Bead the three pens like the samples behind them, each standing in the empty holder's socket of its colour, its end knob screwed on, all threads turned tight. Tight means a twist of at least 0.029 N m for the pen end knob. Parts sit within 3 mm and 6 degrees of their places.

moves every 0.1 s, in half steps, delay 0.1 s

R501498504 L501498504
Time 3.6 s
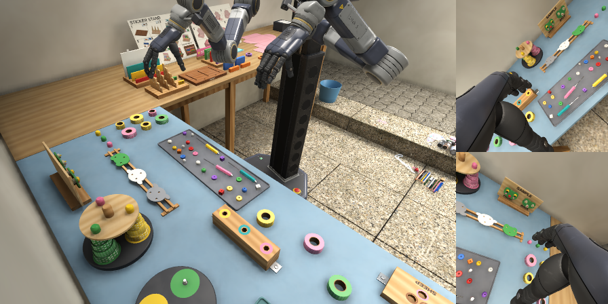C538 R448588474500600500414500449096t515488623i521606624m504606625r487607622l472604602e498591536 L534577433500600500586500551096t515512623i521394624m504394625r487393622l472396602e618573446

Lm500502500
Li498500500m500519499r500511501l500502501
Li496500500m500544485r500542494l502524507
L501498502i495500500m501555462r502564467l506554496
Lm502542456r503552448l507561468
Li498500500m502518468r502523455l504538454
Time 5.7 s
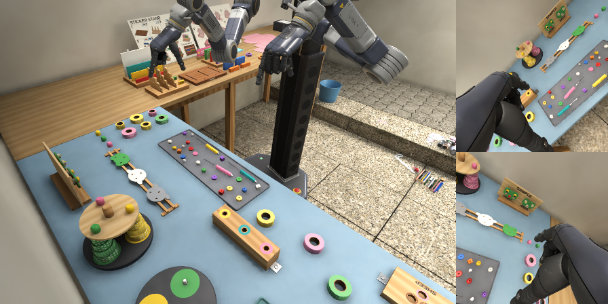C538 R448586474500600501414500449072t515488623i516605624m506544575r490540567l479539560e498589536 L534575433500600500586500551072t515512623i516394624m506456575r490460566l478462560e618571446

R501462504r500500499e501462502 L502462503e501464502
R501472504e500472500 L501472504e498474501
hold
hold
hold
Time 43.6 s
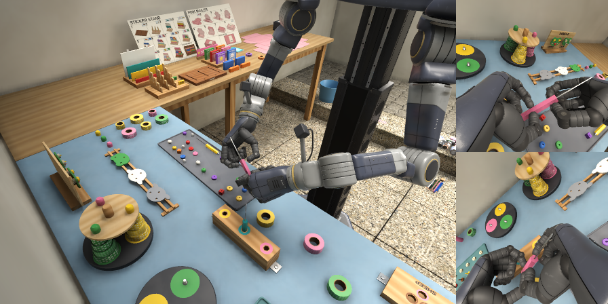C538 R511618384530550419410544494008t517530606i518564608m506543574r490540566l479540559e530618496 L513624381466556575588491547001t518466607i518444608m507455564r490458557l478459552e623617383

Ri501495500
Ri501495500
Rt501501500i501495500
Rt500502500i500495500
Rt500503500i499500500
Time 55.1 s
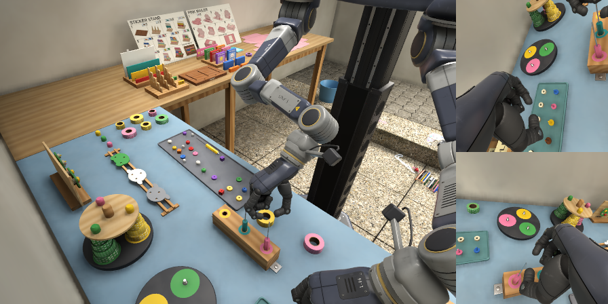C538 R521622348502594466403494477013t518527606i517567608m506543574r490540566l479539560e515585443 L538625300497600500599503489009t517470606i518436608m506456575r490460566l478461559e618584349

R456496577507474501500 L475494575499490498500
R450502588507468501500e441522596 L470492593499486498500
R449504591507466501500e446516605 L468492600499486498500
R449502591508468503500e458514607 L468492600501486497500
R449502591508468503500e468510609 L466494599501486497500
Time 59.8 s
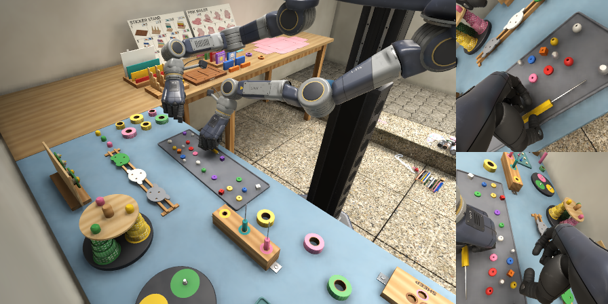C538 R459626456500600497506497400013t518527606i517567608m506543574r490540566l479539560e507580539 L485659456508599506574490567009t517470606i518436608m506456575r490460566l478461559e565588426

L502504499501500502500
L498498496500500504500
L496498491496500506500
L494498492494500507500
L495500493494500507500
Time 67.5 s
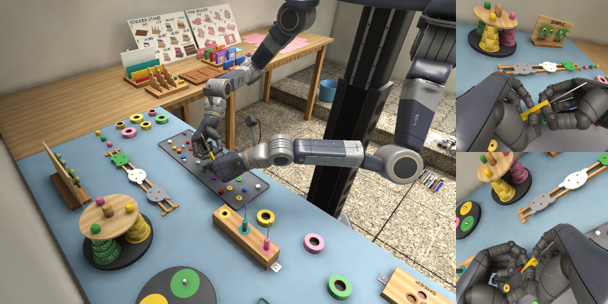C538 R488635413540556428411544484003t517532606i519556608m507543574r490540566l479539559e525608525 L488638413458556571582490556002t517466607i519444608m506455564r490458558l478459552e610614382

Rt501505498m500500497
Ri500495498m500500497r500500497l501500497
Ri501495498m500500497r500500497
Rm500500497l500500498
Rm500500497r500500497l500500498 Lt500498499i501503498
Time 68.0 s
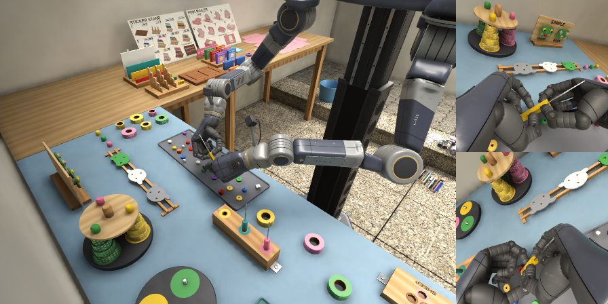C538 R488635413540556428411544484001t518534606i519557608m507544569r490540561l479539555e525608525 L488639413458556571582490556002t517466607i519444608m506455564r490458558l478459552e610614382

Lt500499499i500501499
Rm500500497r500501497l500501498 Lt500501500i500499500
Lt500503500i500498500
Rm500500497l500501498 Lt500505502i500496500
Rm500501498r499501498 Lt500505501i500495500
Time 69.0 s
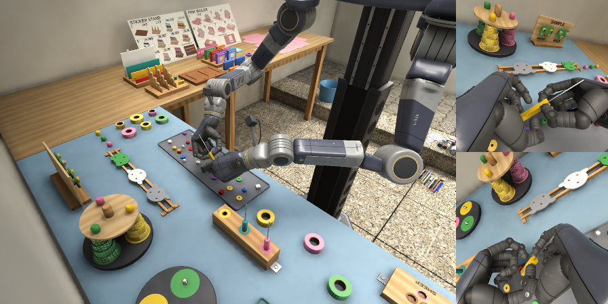C538 R488635413540556428411544484002t518534606i519557608m507545563r490543556l478541551e525608525 L488639413458556571582490556013t517473607i518434608m506456571r490459561l478460556e610614382

Lr500500502
Lm500500501r500500502
Lr500500502l501500502
L503496497
L511486485r500500502
L521474472r500501501l500501501
L524460468
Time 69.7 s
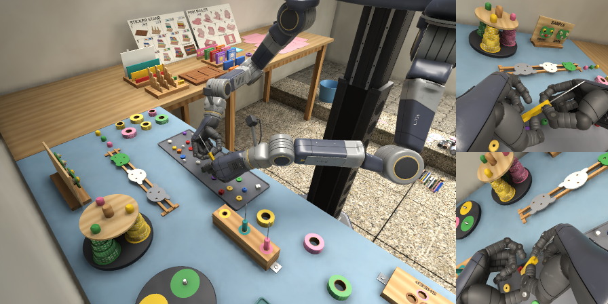C538 R487635413540556428411544484002t518534606i519557608m507545562r490543556l478542550e525608525 L489637410458556571582490557013t517473607i518434608m506456574r490459565l479460559e612614381

L520446470r500501501
L518436471497502499500
R502498499500498500500 L517436469492508497500e494474459
R503498492503492503500 L520454455486516493500
R505498481507486506500 L526480443479522491500
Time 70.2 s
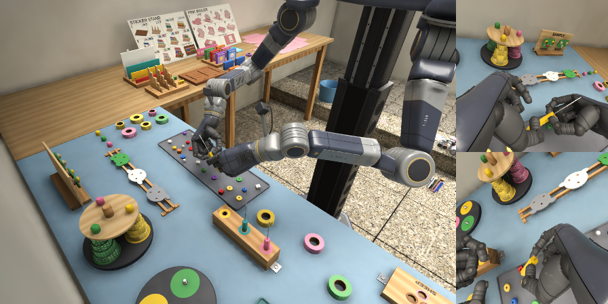C538 R488635413541556428412543483002t518534606i519557608m507545562r490543556l478542550e523607524 L495622401462560570584491554013t517473607i518434608m506456574r490460566l478461560e613609372

R507498471509478511500 L528494438476524490500
R507496465509472516500 L528496438475526491500
R508494462509468516500 L528496438475526493500
R510494461509468516500e437462464 L528498438475524493500
R510494461510468518500 L528498438474524496500
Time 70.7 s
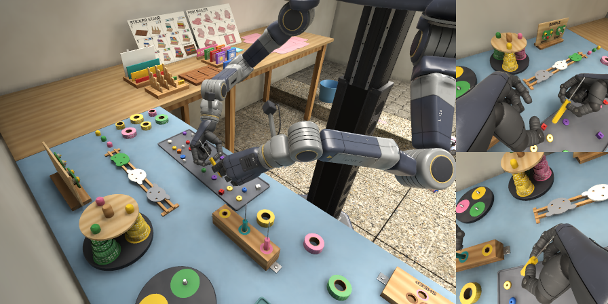C538 R489635404550567445413535464002t518534606i519557608m507545562r490543556l478542550e508600517 L503621383483578561594494534013t517473607i518434608m506456574r490460566l478461560e612600361

R508494462508468518500 L526498439475526497500e501464467
R508494462505470517500 L528498438473524498500
R510494461505470517500 L528498438473524498500
R510494461503468518500 L529498440474526500500
R510496461503468518500 L529496440474524500500
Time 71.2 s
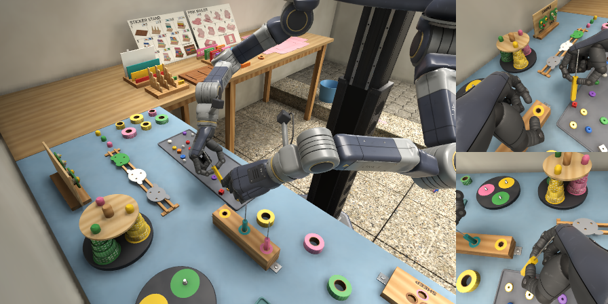C538 R492634394551579466423524441002t518534606i519557608m507545562r490543556l478542550e497592504 L511621365497591542599498512013t517473607i518434608m506456574r490460566l478461560e614592354

R510496461501468519500 L527498441473524503500
R510494461501468519500 L527498441474526505500
R508494462500470520500e482472453 L529498440474524505500e511478485
R508496462500470520500 L529498440474524505500
R511496463498468520500 L527504441474524506500
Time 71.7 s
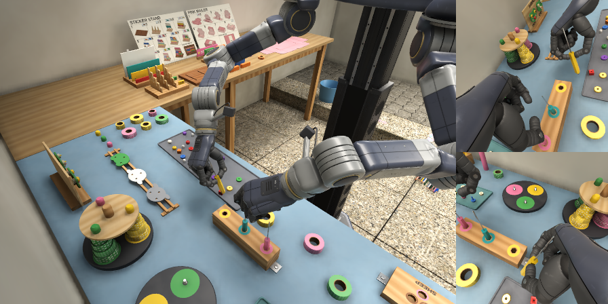C538 R493634383544588482442513420002t518534606i519557608m507545562r490543556l478542550e492585491 L518621347501598517599501489013t517473607i518434608m506456574r490460566l478461560e617587350

R511494463497468519500 L526516443477524507500
R509494464496470517500 L525538451483518507500
R509496464494472518500t499503499i500494497 L520556461489512505500
R508496473495476515500 L512556478
R506496482498484510500 L505546491496502502500
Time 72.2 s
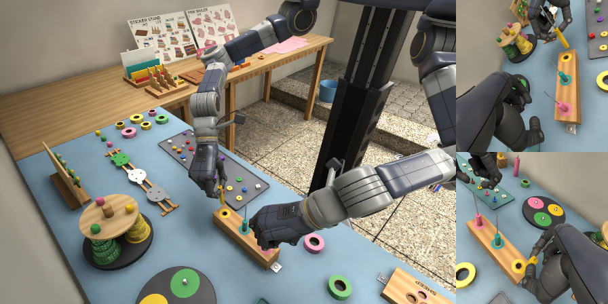C538 R495633373532594491466502406002t518534606i518557608m507545562r490543556l478542550e492582481 L524631332497600502596503472013t517473607i518434608m506456574r490460566l478461560e620590352

R503498492497492503500 L501524502e498504501
L500506504
hold
hold
hold
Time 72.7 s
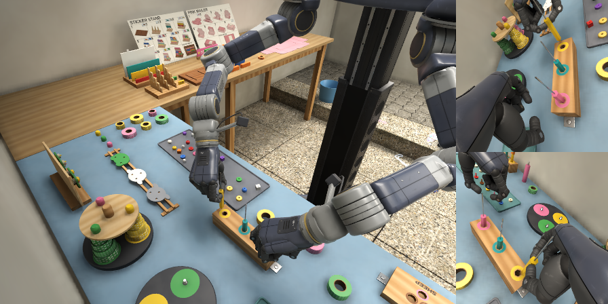C538 R495633371530595491471500404002t517534606i518557608m507545562r490543556l478542550e492582479 L524636332497600500596503471013t517473607i518434608m506456574r490460566l478461560e620591352

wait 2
L500498504
R500498504
hold
R501500502
hold
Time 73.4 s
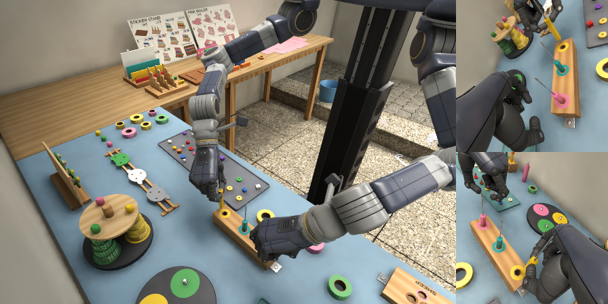C538 R495633371530595491471500404002t517534606i518557608m507545562r490543556l478542550e492582479 L524636332497600500596503471013t517473607i518434608m506456574r490460566l478461560e620591352

R508500499496496502500
R517506495493492503500e504504498
R517508495493492503500
R510508498
R503506503
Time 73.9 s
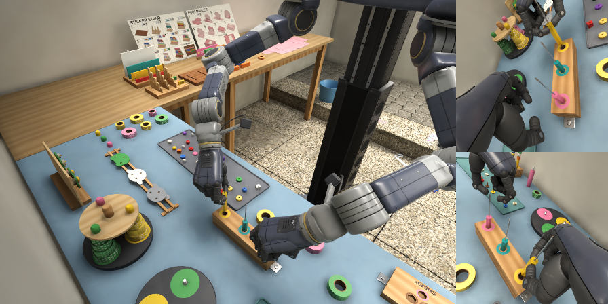C538 R498635370528595489476496403002t517534606i518557608m507545562r490543556l478542550e493584479 L524636332497600500596503471013t517473607i518434608m506456574r490460566l478461560e620591352

R502506504
R501506502
R501506502
R501508502
R501510502
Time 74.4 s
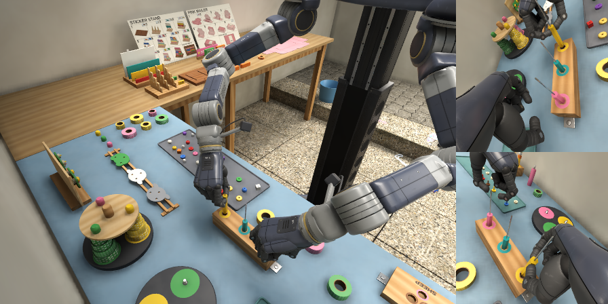C538 R498637370529595489476496403002t517534606i518557608m507545562r490543556l478542550e493585480 L524636332497600500596503471013t517473607i518434608m506456574r490460566l478461560e620591352

R501510502
R501508502
R503506503
hold
R501500502
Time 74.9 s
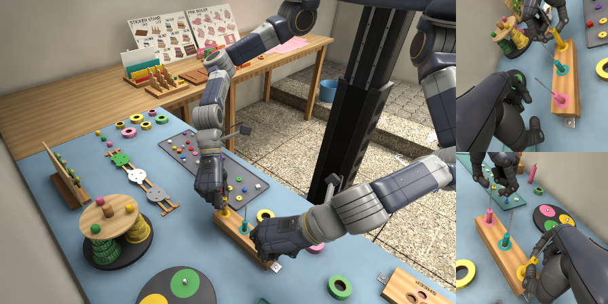C538 R498640370529595489476496403002t517534606i518557608m507545562r490543556l478542550e494586479 L524636332497600500596503471013t517473607i518434608m506456574r490460566l478461560e620591352

hold
hold
R503508501
R501518502
R501522502
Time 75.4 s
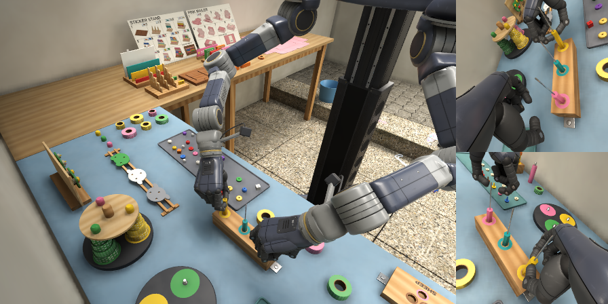C538 R498642370529595489476496403002t517534606i518557608m507545562r490543556l478542550e495587479 L524636332497600500596503471013t517473607i518434608m506456574r490460566l478461560e620591352

R501520502
R502516504
R501510502
R501504502
hold
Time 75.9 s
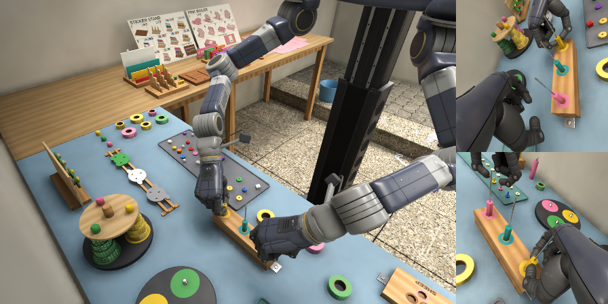C538 R498646370529595489476496403002t517534606i518557608m507545562r490543556l478542550e496589479 L524636332497600500596503471013t517473607i518434608m506456574r490460566l478461560e620591352

hold
Rt500502499i500497498
Rt501500500i500499500
Rt500498500i500502500
Rt500496501i500503500
Rt500495501i500504499
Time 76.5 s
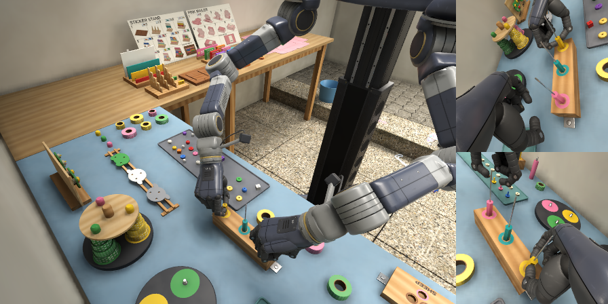C538 R498646370529595489476496403005t517532607i518559608m507545562r490543556l478542550e496589479 L524636332497600500596503471013t517473607i518434608m506456574r490460566l478461560e620591352

Rt500493500i499508500m500499503r500499502l500499501
Rt500497499m500499506r500497503l501498505
Ri499505500r500498506l500499504
Rm500500506r500499504l501498504
Rm500500505l500499504
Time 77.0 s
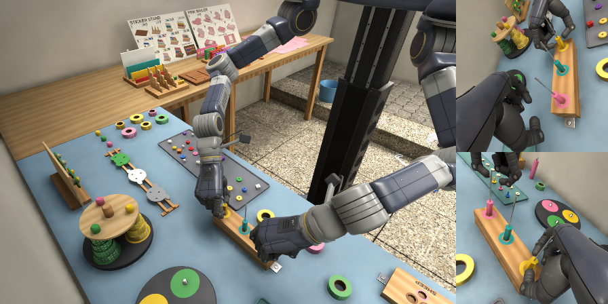C538 R498646370528595489476496403013t517527606i517567608m507544569r490540561l478540555e496589479 L524636332497600500596503471013t517473607i518434608m506456574r490460566l478461560e620591352

Rm500499505r500501504l501499504
Rl500501503
Rr500500502l501500502
Rr500500502l500500501
R501490502r500499501
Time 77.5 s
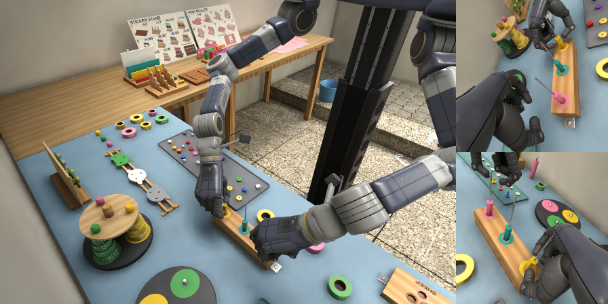C538 R498646370529595489476496403013t517527606i517567608m507543574r490541565l479539559e496589479 L524636332497600500596503471013t517473607i518434608m506456574r490460566l478461560e620591352

R501476502r500499501
R499452503e486476502
R497428503500498500500e479464502
R497414503e479462502
R497414503e481462501
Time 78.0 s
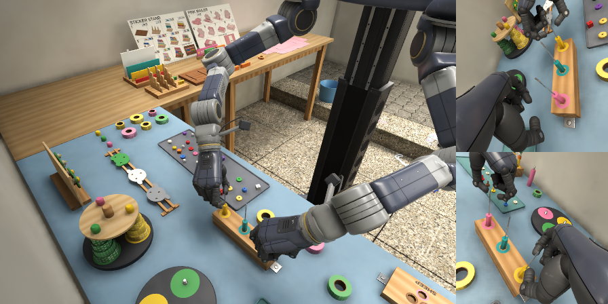C538 R497631370528595489477495403013t517527606i517567608m507543574r490540566l478539560e492582480 L524636332497600500596503471013t517473607i518434608m506456574r490460566l478461560e620591352

R484432513500500500500e483468507
R466462527502502504500e488482518
R450488545500502506500e492494534
R439506562502502510500e496502547
R442520574505502511500e500508556
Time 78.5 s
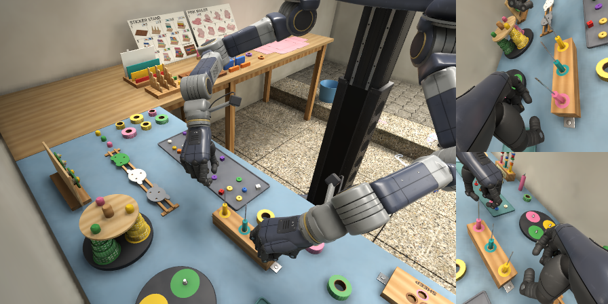C538 R486622379523597489475495403013t517527606i517567608m507543574r490540566l478539560e489578488 L524636332497600500596503471013t517473607i518434608m506456574r490460566l478461560e620591352

R457530583504502509500e506514565
R469536587502502510500e512518571
R483542588503502512500
R489546587505502511500
R491546586505502511500
